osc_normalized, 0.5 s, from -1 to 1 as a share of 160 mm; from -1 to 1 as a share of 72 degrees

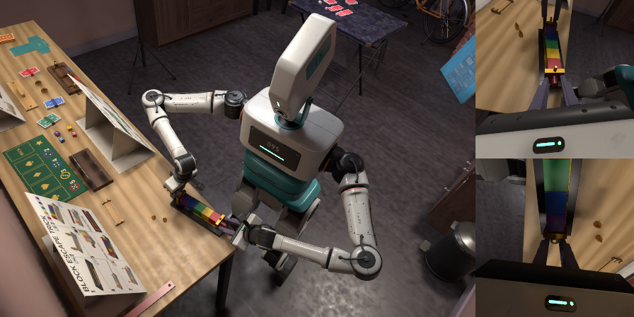R 351 -284 42, -2 -27 -96, 100 -6 -1, 24. L 337 -36 47, -13 -72 -68, -96 -8 28, 29. Base. Camera 872 314 1192, -55 -34 -76, -61 79 8

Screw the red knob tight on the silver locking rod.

[0.000, 0.000, 0.000, 0.000, 0.000, 0.000, 1.00, -0.003, -0.005, -0.020, 0.000, 0.000, 0.000, 0.54, 0.000, 0.000, 0.000]
